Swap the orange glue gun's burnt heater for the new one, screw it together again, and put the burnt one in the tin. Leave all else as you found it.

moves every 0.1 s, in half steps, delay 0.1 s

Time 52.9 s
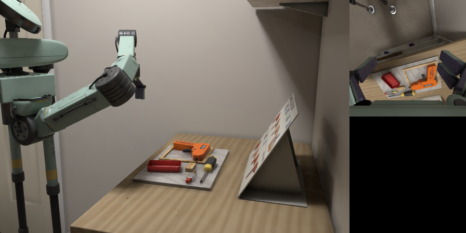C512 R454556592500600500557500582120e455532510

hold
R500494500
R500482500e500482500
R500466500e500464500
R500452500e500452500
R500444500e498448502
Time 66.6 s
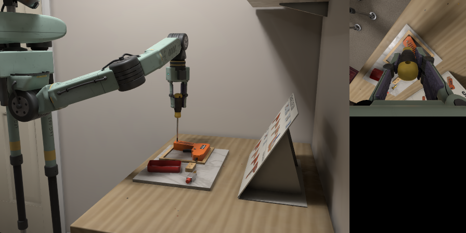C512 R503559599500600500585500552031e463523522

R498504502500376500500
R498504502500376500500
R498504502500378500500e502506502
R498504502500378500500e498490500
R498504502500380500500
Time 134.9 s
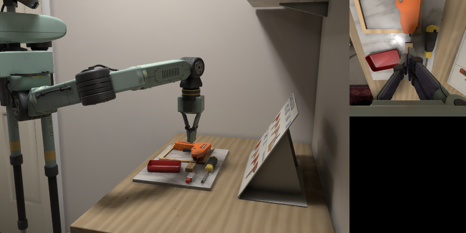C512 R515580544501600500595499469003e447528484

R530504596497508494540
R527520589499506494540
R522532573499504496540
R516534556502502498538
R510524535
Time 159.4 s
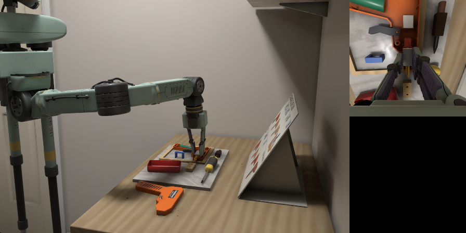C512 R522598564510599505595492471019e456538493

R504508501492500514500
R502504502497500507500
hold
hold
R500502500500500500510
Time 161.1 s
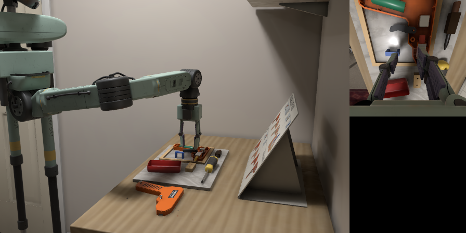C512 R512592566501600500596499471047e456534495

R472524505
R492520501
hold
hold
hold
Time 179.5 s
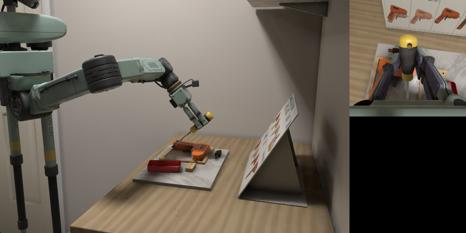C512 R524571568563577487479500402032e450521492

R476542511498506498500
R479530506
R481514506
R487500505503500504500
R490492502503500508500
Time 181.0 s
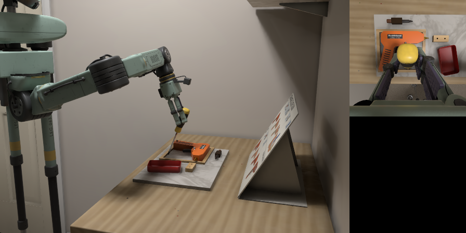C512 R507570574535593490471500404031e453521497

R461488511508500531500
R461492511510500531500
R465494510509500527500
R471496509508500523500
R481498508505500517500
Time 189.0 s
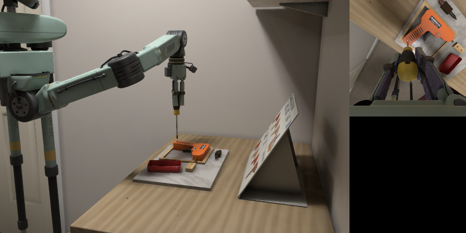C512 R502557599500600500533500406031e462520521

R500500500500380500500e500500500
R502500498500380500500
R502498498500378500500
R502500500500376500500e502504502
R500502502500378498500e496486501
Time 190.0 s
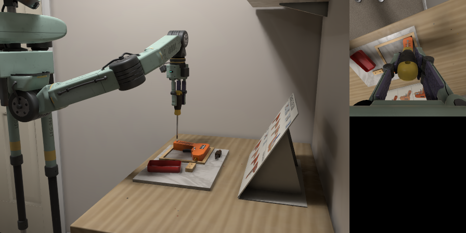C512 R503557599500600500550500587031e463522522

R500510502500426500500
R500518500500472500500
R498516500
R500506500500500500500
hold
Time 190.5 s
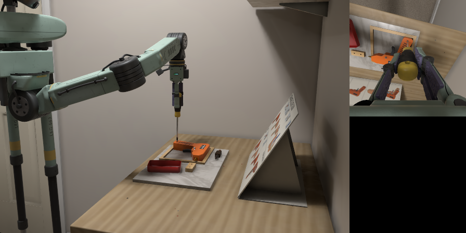C512 R502559599501600500508500600031e463523522

hold
R500504498500548500500
R500504498500596500500
R500504498500624502500
R500504498500624502500
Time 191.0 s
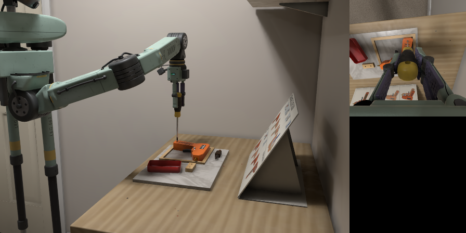C512 R502559599500600500538500592031e462522521

R500504498500626502500
R498504498500622500500
R498504500500622500500
R498504500500624502500
R500504500500624502500
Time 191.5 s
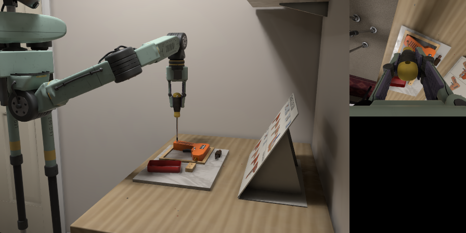C512 R502559599501600500600499499031e460516520

R498504500500626502500e494488501
R498504500500624502500e498498500
R498504500500626502500
R500504502500624502500e502504500
R500504502500626502500
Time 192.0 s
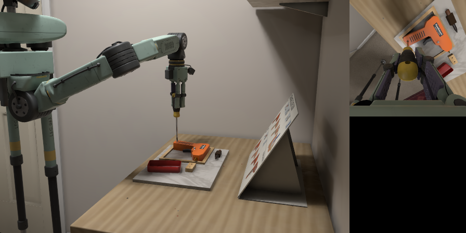C512 R502559599500600500545500411031e458512521

R500504502500622502500e502502502
R500504502500624500500e502506500
R500504502500624500500
R500504502500624500500e500504498
R502504500500624500500
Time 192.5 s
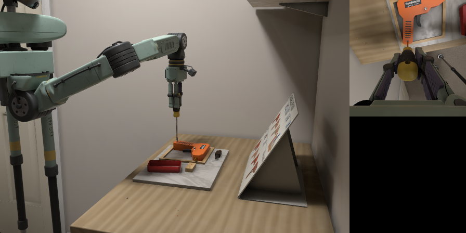C512 R502559599500600500451500413031e459512521

R502504500500624500500e496494501
R502504500502622502500
R502504500500616500500
R502494500500576500500
R500486500500524500500
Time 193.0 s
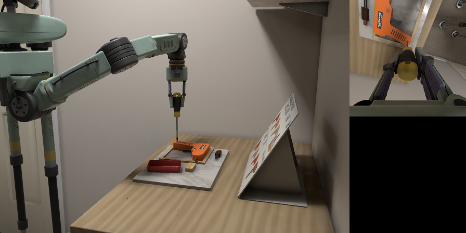C512 R502559599500600500400500508031e457509522

R500484500500460500500
R500490500500408500500
R500498500500384500500
R500502500500378500500
R498500498500376500500
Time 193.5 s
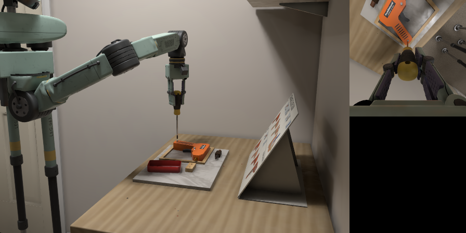C512 R502557599500600500413500451031e458510522

R498500498500380500500
R498500498500376500500
R500500498500378500500
R500500500500378498500
R500500500500380498500
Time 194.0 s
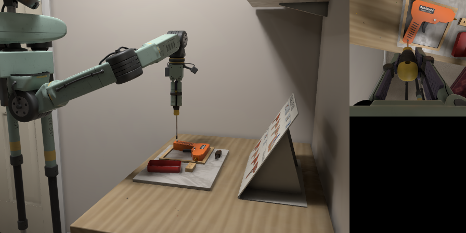C512 R502557599500600500491500400031e461517521

R500500498498380500500
R502500498500378500500
R502500500500378500500
R500500500500376500500e505508503
R500498500500376500500e498490500
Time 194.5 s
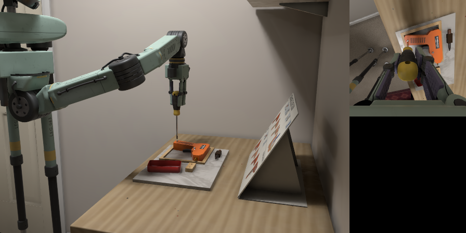C512 R502557599500600500589500455031e462522521

R502500500500380500500
R502500500500376500500
R502500502500378500500e498496502
R500500502500378500500
R500498500500378498500
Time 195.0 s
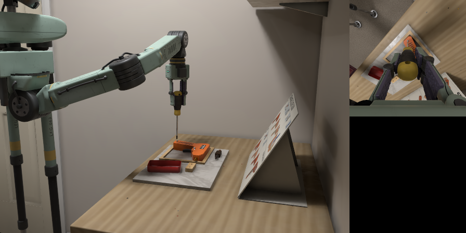C512 R502557599500600500587500548031e463522522

R500500502500376500500e500502500
R500502500500386500500e496488499
R500510500500428500500
R500516500500472500500
R500516500
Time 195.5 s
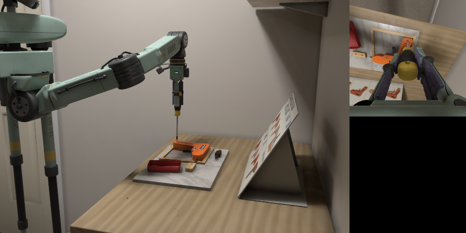C512 R502558599500600500509500600031e462521522

hold
hold
R502504500500548500500
R502504498500598500500
R500504498500622500500
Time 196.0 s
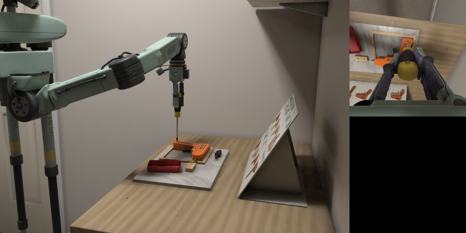C512 R502559599500600500528500596031e462521522

R500504498500626500500
R500504498500624500500
R500504498500626500500
R498504498500624500500
R498504500500624500500
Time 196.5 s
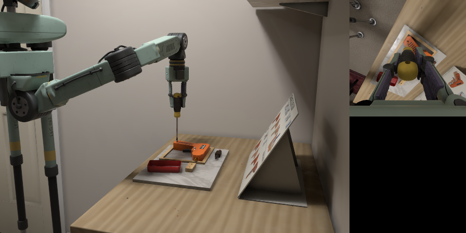C512 R502559599500600500598500520031e460516521

R498504500500624502500e498492502
R500504500500624502500
R500504500500624502500e500500502
R498504500500624502500e505506503
R498504502500622500500
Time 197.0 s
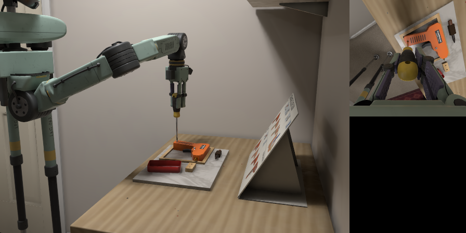C512 R502559599500600501571500429031e458512520

R498504502500626502500e504506501
R500504502500626502500
R500504502500624502500e503506504
R500504502500622500500e502506502
R500504502500622500500
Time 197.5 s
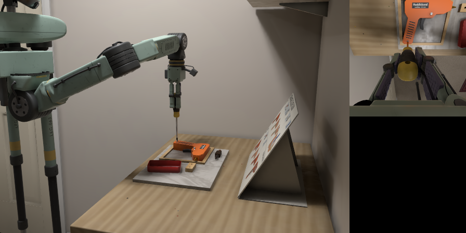C512 R502559599500600500460500408031e459512521

R502504502500624502500e502504500
R502504502502624500500
R502504500500624500500e496492501
R502504500502618500500
R502494500500578500500
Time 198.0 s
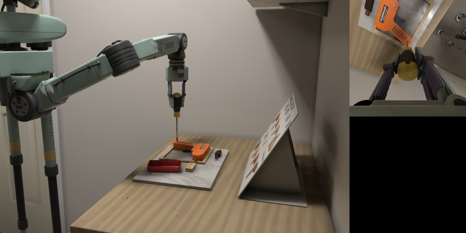C512 R502559599500600500402500480031e458511522

R502486500500524500500
R500484500500458500500
R498492500500408500500
R498498500500384500500
R498500500500380500500
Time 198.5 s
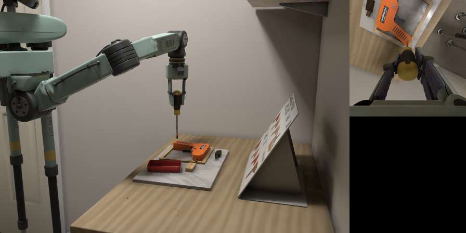C512 R502557599500600500404500473031e458510522

R498500498500376500500
R500500498500378500500
R500500500500380500500
R500500500500380500500
R500500498500378500500
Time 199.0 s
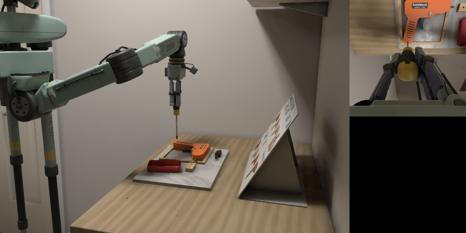C512 R502557599500600500479500402031e461517521

R500500498500376500500
R500500498500378500500
R500500500500378500500
R500500500500378500500e502504502
R502500500500378498500e495490497
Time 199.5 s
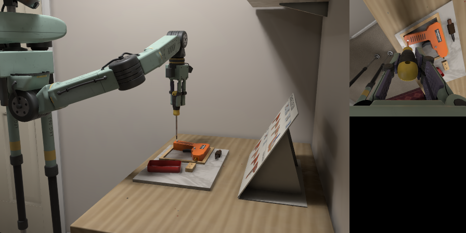C512 R502557599500600500577501436031e463522522

R502500500500378498500
R502498500500378500500
R502498500500376500500e500498502
R502500500500380500500
R500500500500378500500
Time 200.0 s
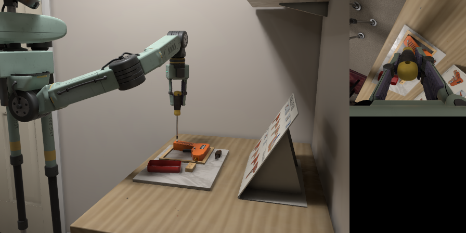C512 R502557599500600500592500539031e462522522

R500500502500378500500e503504504
R500500502498376500500e496488503
R500500502500384500500
R500510502500426500500
R500520500500470500500
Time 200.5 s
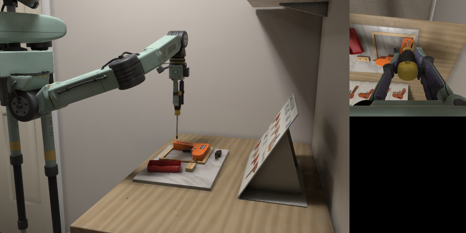C512 R502557599500600500513500599031e463521522

R500516500
hold
R500504500500500500500
hold
R500504500500508500500
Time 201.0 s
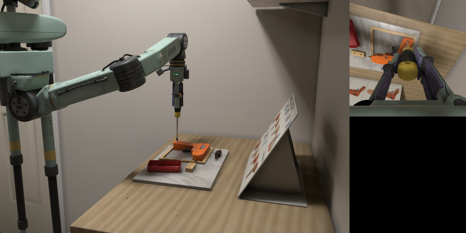C512 R502559599500600500508500600031e463523522

R502504500500550500500
R502504498500594500500
R500504498500618500500
R500504498500622500500
R500504498500624500500
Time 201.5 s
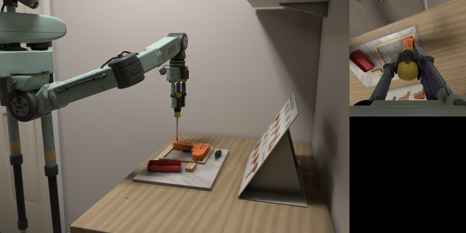C512 R502559599500600500566500575031e462521521

R500504498500626500500
R500504498500626500500
R498504500500624500500
R498504500500626500500
R498504500500626500500e496490499
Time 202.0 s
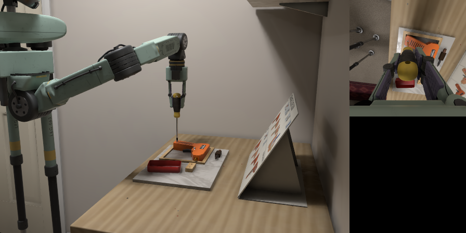C512 R502559599500600500597500477031e460515521

R500504500500626502500
R500504500500622502500e500502500
R500504500500624502500e502506500
R498504502500624500500
R500504502500622500500e502504502
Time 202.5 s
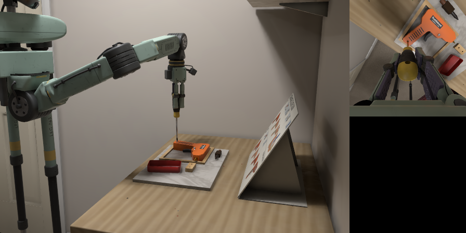C512 R502559599500600500524500403031e459513521

R500504502500622500500
R500504502500622502500e502504502
R500504502500624502500e502506500
R500504502500626500500
R502504500502622500500e502504500
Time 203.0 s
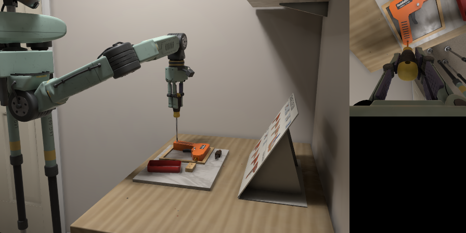C512 R502559599500600500426500433031e459513521

R502504500502624500500
R502504500502614502500e498494500
R502494500500576502500
R500486500500522500500
R500484500500458500500
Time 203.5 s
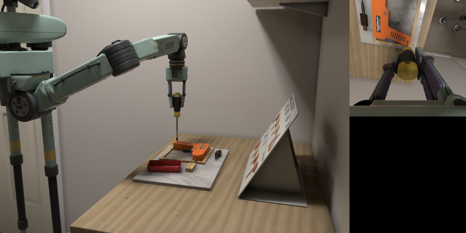C512 R502559599500600500401500514031e458511522

R500492500500408500500
R500500500500384500500
R498500500500378500500
R498498498500378500500
R498498498500380500500
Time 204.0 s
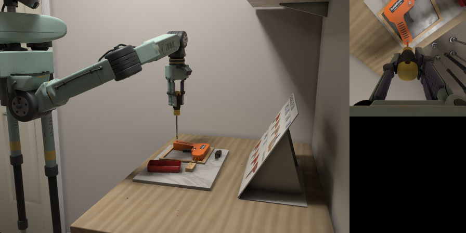C512 R502557599500600500425500434031e460514521

R500500498500378500500
R500500500500378500500
R500500500500378500500
R500500498500378500500
R500500498500376498500
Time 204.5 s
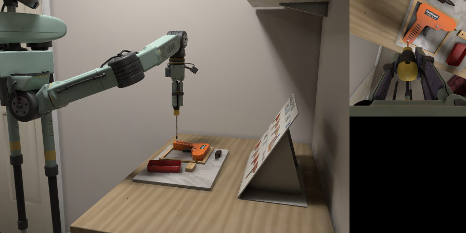C512 R502557599500600500523500403031e462520522

R500500498500380500500
R502500500500378500500e498494500
R502500500500378500500
R502500500500376500500
R500500500500376500500e498496500
